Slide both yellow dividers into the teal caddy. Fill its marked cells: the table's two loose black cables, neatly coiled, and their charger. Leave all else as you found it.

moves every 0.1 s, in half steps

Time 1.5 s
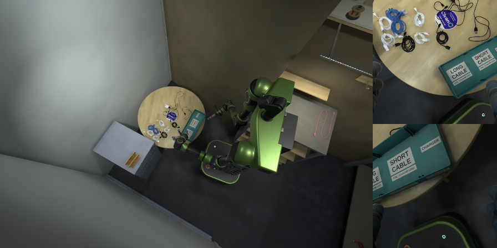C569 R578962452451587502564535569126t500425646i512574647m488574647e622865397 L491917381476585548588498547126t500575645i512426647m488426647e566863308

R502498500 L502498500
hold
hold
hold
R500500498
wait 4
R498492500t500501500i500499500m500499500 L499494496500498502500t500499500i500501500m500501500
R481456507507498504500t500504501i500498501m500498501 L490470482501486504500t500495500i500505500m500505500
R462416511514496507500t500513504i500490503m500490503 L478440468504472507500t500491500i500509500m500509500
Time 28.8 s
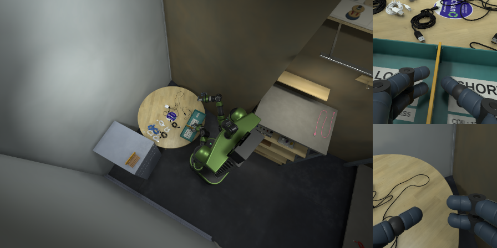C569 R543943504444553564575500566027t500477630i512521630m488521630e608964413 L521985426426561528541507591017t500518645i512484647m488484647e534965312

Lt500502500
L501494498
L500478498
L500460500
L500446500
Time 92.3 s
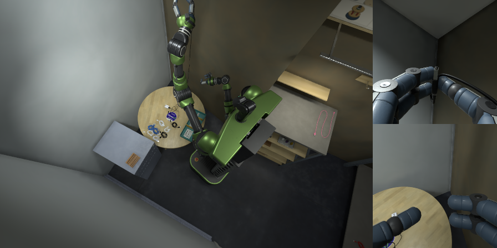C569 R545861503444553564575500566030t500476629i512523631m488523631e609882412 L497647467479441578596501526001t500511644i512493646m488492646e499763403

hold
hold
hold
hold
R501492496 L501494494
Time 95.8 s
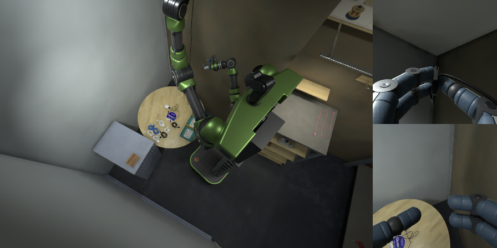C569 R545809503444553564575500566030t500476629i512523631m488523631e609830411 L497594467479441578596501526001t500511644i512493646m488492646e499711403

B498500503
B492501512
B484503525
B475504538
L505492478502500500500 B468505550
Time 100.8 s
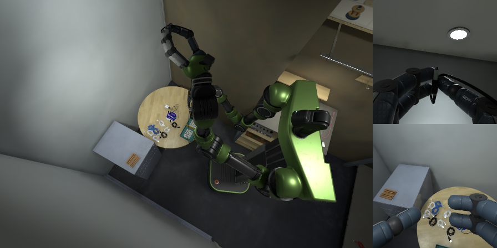C569 R507809410417553517520500598030t500476629i512523631m488523631e614830376 L491594352436441549561500580001t500511644i512493646m488492646e532711302

hold
hold
R514490490487500499500 L500520484492498481500
R527482483475502498500 L493544471483496463500
R538474477465502498500 L490562459477494448500
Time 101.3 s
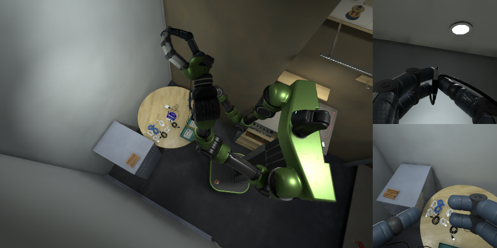C569 R508808409417554515520503598030t500476629i512523631m488523631e615830376 L491596352433445550560499580001t500511644i512493646m488492646e531711302

R539472472461502499500 L489566455476492444500
R539472472461502499500 L489566455476492442500
R537472475460502497500 L487566456474492442500
R538474477460502497500 L484568459474494442500
R538474477460502497500 L484568461474494442500
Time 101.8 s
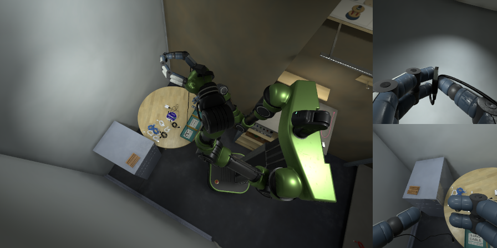C569 R517802403418558499522533592030t500476629i512523631m488523631e617830375 L487613343415490552553490584001t500511644i512493646m488492646e530706296

R540474476460504497500 L483568461474494442500
R538474477463504499500 L484566461474492442500
R527480483473502498500 L484566459474492442500
L486566458475492444500
R505496495 L484566459475494444500
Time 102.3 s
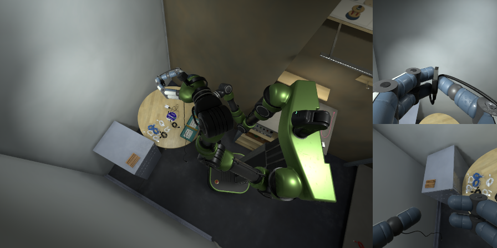C569 R523798400419557488525553581030t500476629i512523631m488523631e619830374 L483628335418534546544486589001t500511644i512493646m488492646e532697289

L483564463475494446500
R501500498 L490546474483496461500
hold
L503506493
hold
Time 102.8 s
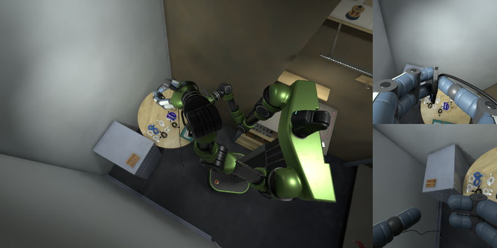C569 R523798399419557487525553581030t500476629i512523631m488523631e619830373 L480638330429558538538486592001t500511644i512493646m488492646e533691286

hold
L503498497500500500500
L503498497
hold
hold
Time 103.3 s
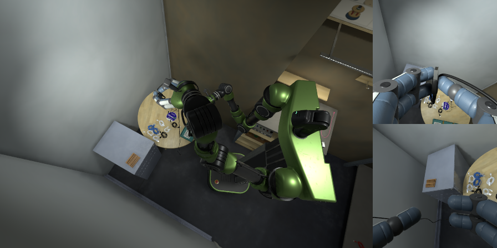C569 R523798399419557487525553581030t500476629i512523631m488523631e619830373 L480638330429559538538486592001t500511644i512493646m488492646e533691286

hold
hold
hold
hold
hold
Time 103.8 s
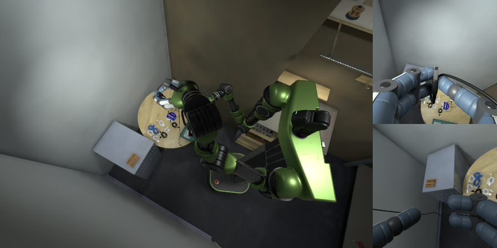C569 R523798399419557487525553581030t500476629i512523631m488523631e619830373 L480638330429559538538486592001t500511644i512493646m488492646e533691286

hold
hold
hold
hold
hold
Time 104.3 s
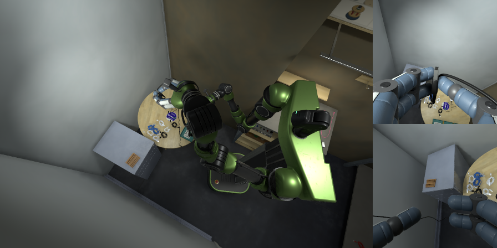C569 R523798399419557487525553581030t500476629i512523631m488523631e619830373 L480638330429559538538486592001t500511644i512493646m488492646e533691286

hold
hold
hold
hold
hold
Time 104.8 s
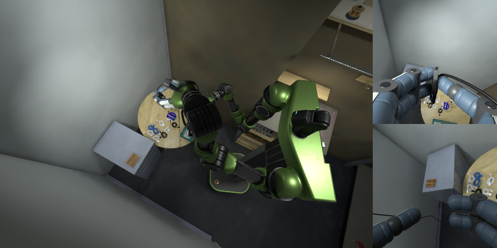C569 R523798399419557487525553581030t500476629i512523631m488523631e619830373 L480638330429559538538486592001t500511644i512493646m488492646e533691286

hold
hold
hold
hold
hold
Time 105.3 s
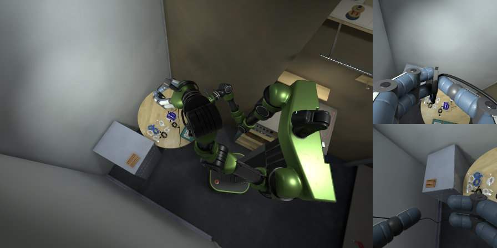C569 R523798399419557487525553581030t500476629i512523631m488523631e619830373 L480638330429559538538486592001t500511644i512493646m488492646e533691286

hold
hold
hold
hold
hold
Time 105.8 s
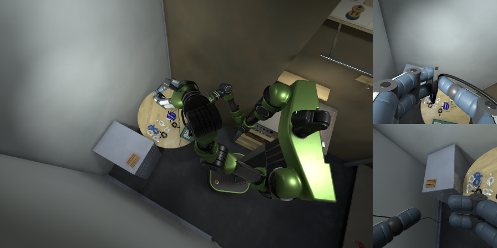C569 R523798399419557487525553581030t500476629i512523631m488523631e619830373 L480638330429559538538486592001t500511644i512493646m488492646e533691286

hold
hold
hold
hold
L483510508491512514500
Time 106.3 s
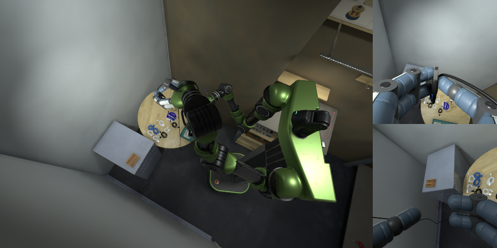C569 R523798399419557487525553581030t500476629i512523631m488523631e619830373 L480638330429559538538486592001t500511644i512493646m488492646e533691286

L461520519485522530500
L443530528477532542500
L438530531476534547500
L439530531474536547500
L441530530474536547500
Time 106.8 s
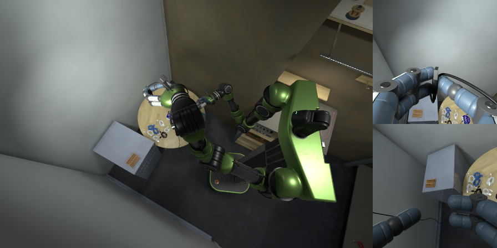C569 R523798400419557487525553581030t500476629i512523631m488523631e619830373 L469643336423545546556512582001t500511644i512493646m488492646e531697286

L447528527474536547500
L450526524475534549500
L458522520473532552500
L463520517470530554500
L468518514468528557500
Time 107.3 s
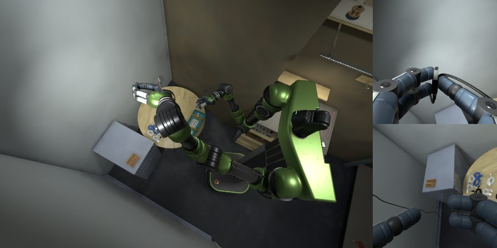C569 R523798399419557487525553581030t500476629i512523631m488523631e620830373 L458648342423527558563548561001t500511644i512493646m488492646e529701286

L474516510468526557500
L480512509468526557500
L485508506466524557500
L491508504464518558500
L494508501463510560500
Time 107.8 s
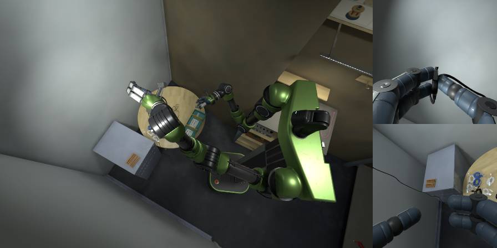C569 R523798399419557487525553581030t500476629i512523631m488523631e620830373 L453651345427510567544583535001t500511644i512493646m488492646e527705287

L498508500461506561500
L500508500462504558500
L502504500472502539500
L501502498485500522500
L503498497
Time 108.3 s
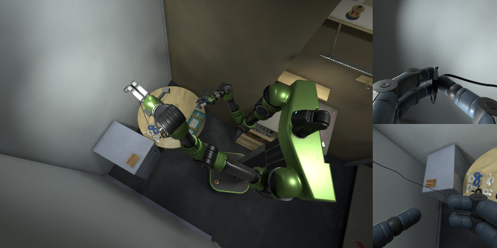C569 R523798400419557487525553581030t500476629i512523631m488523631e619830373 L452652345427500569512598513001t500511644i512493646m488492646e527712291

hold
hold
hold
hold
hold
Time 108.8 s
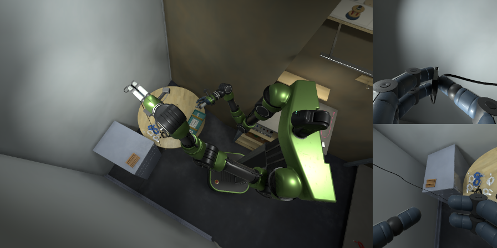C569 R523798399419557487525553581030t500476629i512523631m488523631e619830373 L452652345427500568511599513001t500511644i512493646m488492646e527712291

hold
hold
L503504495512500481500
L503510495526498463500
L503516495535498447500
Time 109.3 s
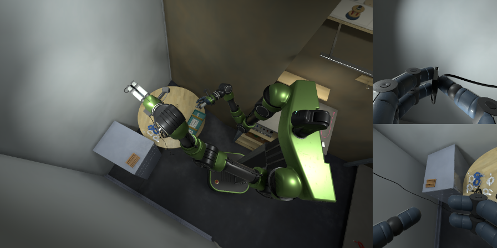C569 R523798400419557487525553581030t500476629i512523631m488523631e619830373 L452653345427502568520596518001t500511644i512493646m488492646e526711290

L505518495538496442500
L507518494533494439500
L509520494526490438500
L509522496518488436500
L511524495513486435500
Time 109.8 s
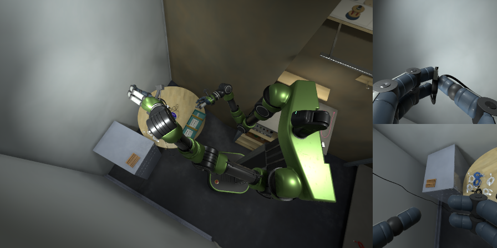C569 R523798399419557487525553581030t500476629i512523631m488523631e620830373 L452658345427519566556573540001t500511644i512493646m488492646e527707287

L513522495511486434500
L513524493511484436500
L514524490512478438500
L516526488513470441500
L520528489513464443500
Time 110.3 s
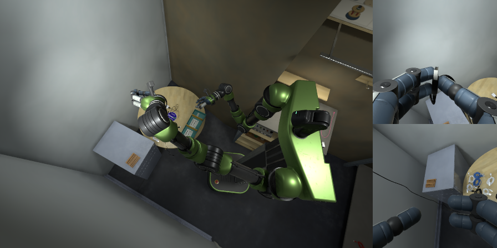C569 R523798399419557487525553581030t500476629i512523631m488523631e620830373 L454663344434547559575537554001t500511644i512493646m488492646e529698285

L522530489514460445500
L522530491514460447500
L524526488512460448500
L522526489512460448500
L522524487513462450500
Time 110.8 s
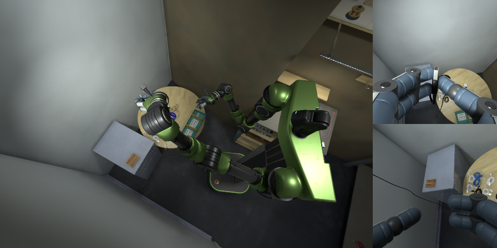C569 R523798400419557487525553581030t500476629i512523631m488523631e620830373 L458670342441567546564503577001t500511644i512493646m488492646e528702287

L516518490510472463500
hold
hold
hold
L505498497
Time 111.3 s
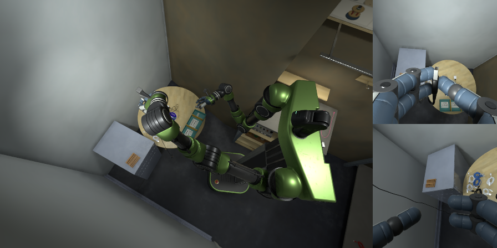C569 R523798399419557487525553581030t500476629i512523631m488523631e619830373 L460673341447574542553490584001t500511644i512493646m488492646e528703287

hold
hold
hold
hold
hold
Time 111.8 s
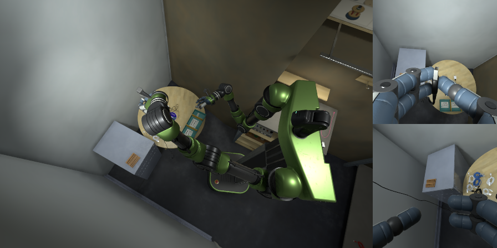C569 R523798399419557487525553581030t500476629i512523631m488523631e620830373 L460673341447574542553490584001t500511644i512493646m488492646e528703287

L511500493508498515500
L522502487516496531500
L531504482523494546500
L536506479530494557500
L542506476534494564500
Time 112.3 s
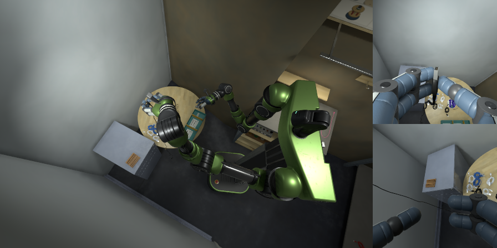C569 R523798400419557487525553581030t500476629i512523631m488523631e619830373 L463673339432556547553493585001t500511644i512493646m488492646e523723288

L545508475535494570500
L545506475535494572500
L546508477537494571500
L544508477537494571500
L542510478537494571500
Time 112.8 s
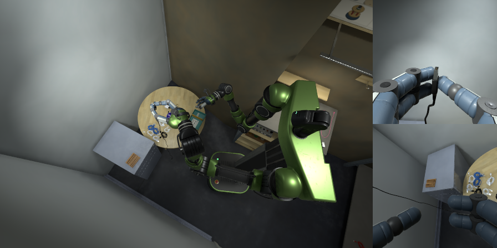C569 R523798399419557487525553581030t500476629i512523631m488523631e619830373 L471673335414502552552497586001t500511644i512493646m488492646e524757287

L540512478536494574500
L536516479538494573500
L534520480532490573500
L529522483520480569500
L525526486505470565500
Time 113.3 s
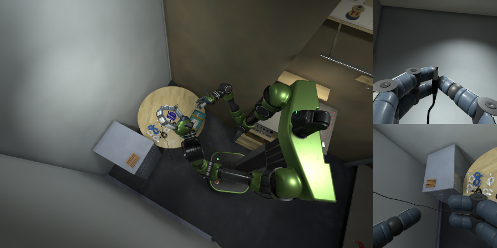C569 R523798399419557487525553581030t500476629i512523631m488523631e619830374 L478676331425448541546502589001t500511644i512493646m488492646e536786285

L524528488490460560500
L520530491480452556500
L517532492476446555500
L513536493474444554500
L511540493474444554500
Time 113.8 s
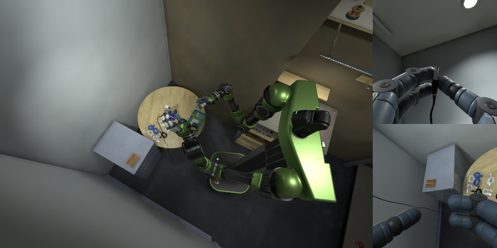C569 R523798400419557487525553581030t500476629i512523631m488523631e619830373 L482682329441423526509526596001t500511644i512493646m488492646e546799285

L509540494473444550500
L509542494472442546500
L509542494470438538500
L509544494468434530500
L507544496469432524500
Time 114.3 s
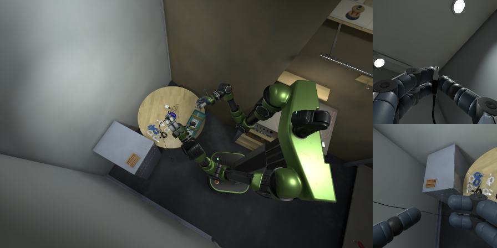C569 R523798399419557487525553581030t500476629i512523631m488523631e619830373 L484690328457413522463540584001t500511644i512493646m488492646e555807284

L505546497470430520500
L505546497470430520500
L503544497469428518500
L503546497469428518500
L503548497472428519500
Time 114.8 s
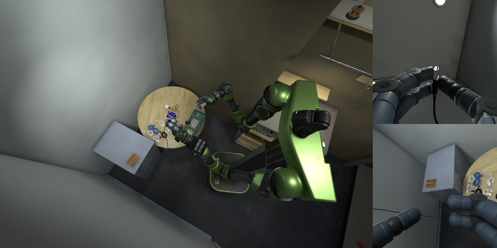C569 R523798400419557487525553581030t500476629i512523631m488523631e619830373 L484700328459411521420546539001t500511644i512493646m488492646e564813286

L503552497470430520500
L503556497470430520500
L503556497470430520500
L503558497469430518500
L503558497467432516500
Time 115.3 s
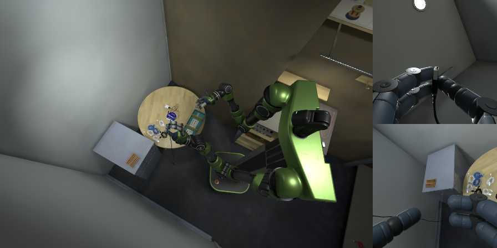C569 R523798400419557487525553581030t500476629i512523631m488523631e619830374 L484711328461411521408538490001t500511644i512493646m488492646e572818286

L505556497461434509500
L505558497458436504500
L507564494456438498500
L507574494456440496500
L510582491457446492500
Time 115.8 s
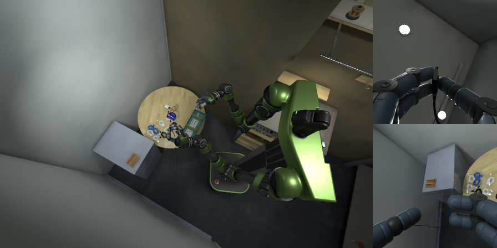C569 R523798400419557487525553581030t500476629i512523631m488523631e619830374 L484726328452417528426522436001t500511644i512493646m488492646e579821283

L512588491463456482500
L516588488471476466500
L520588487482494449500
L523590486487506437500
L525594486490512432500
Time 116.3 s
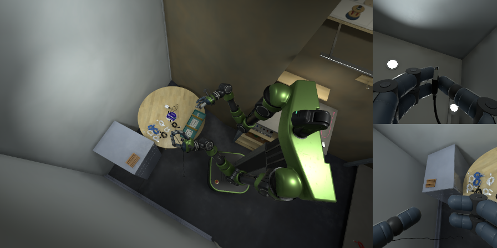C569 R523798400419557487525553581030t500476629i512523631m488523631e619830374 L486745326428439534443523421001t500511644i512493646m488492646e591826277

L525596486490512432500
L525596486490512432500
L525596486488512433500
L522586489490510441500
L517556492493508461500
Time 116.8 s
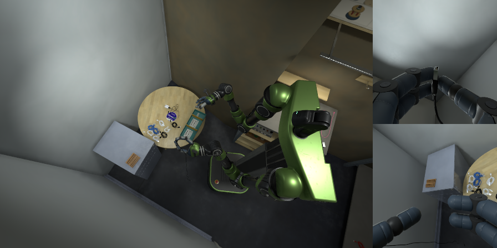C569 R523798399419557487525553581030t500476629i512523631m488523631e619830374 L490765324413477543452541423001t500511644i512493646m488492646e597828272

hold
hold
hold
L501498498
hold
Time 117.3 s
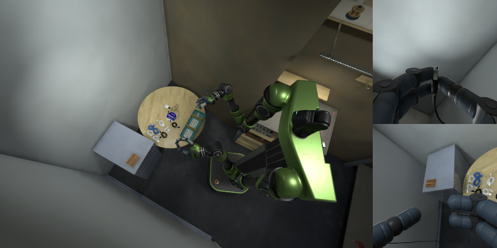C569 R523798400419557487525553581030t500476629i512523631m488523631e619830374 L492770323412490546455545423001t500511644i512493646m488492646e597828272

hold
hold
L502498500
hold
hold
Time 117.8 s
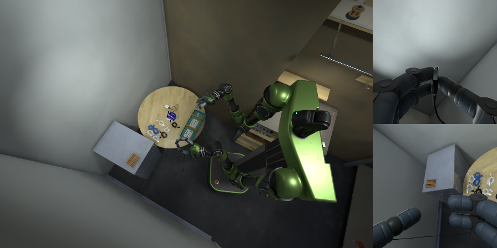C569 R523798399419557487525553581030t500476629i512523631m488523631e619830374 L492770324412489546455545423001t500511644i512493646m488492646e597828272

L501500498
hold
hold
hold
hold
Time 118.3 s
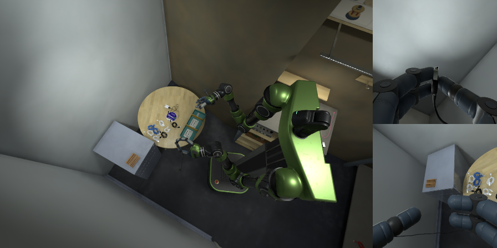C569 R523798399419557487525553581030t500476629i512523631m488523631e619830374 L491770324412489546455545423001t500511644i512493646m488492646e597828272

hold
hold
hold
hold
L504502493465478517500
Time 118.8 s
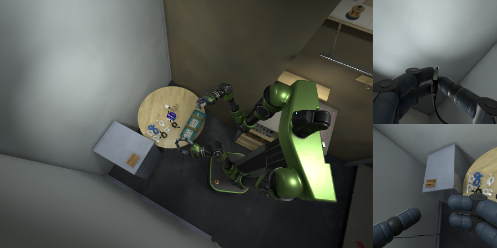C569 R523798399419557487525553581030t500476629i512523631m488523631e619830374 L491770324412489546455545423001t500511644i512493646m488492646e597828272

L505510486429458531500
L510520483396444537500
L512530483384442532500
L516540480379444520500
L517548477379444510500
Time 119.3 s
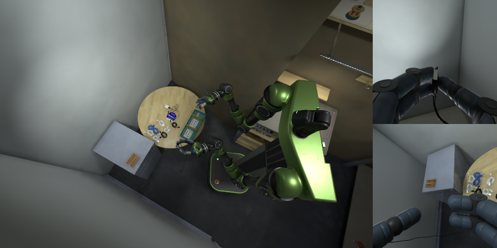C569 R523798400419557487525553581030t500476629i512523631m488523631e619830374 L492775320402493519483477404001t500511644i512493646m488492646e600829272

L521554475378446498500
L524560472380446489500
L528568469383448482500
L530576468386448478500
L533584467391448472500
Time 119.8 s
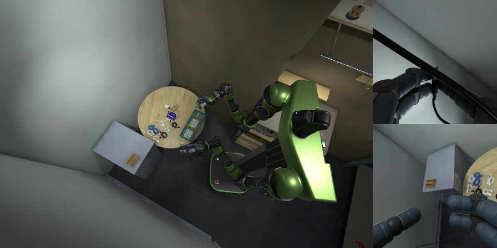C569 R523798400419557487525553581030t500476629i512523631m488523631e619830374 L497789314402501483507411455001t500511644i512493646m488492646e604830268

L537590465394446470500
L543596463398442467500
L545602463401440466500
L547608464407436464500
L549612464413434461500
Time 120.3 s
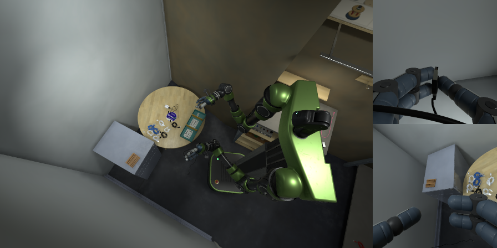C569 R523798399419557487525553581030t500476629i512523631m488523631e619830374 L505810306418495444487405527001t500511644i512493646m488492646e608830265

L549614466420430457500
L550616468426428450500
L549616472437426441500
L549614474445424433500
L547612474460422425500
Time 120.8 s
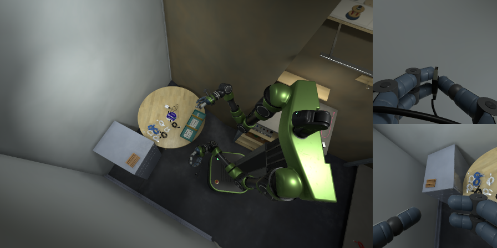C569 R523798399419557487525553581030t500476629i512523631m488523631e619830374 L516834299451481415435442550001t500511644i512493646m488492646e604829271

L546608477472420418500
L543604482489420412500
L541600484503420409500
L540598486520420409500
L540594488532420410500
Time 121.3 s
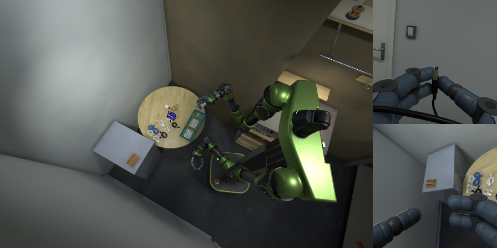C569 R523798400419557487525553581030t500476629i512523631m488523631e619830374 L526857294496488401400501504001t500511644i512493646m488492646e592824287

L537588493548420415500
L536582498559420418500
L534576504571418428500
L533572509577416436500
L528562514584410447500
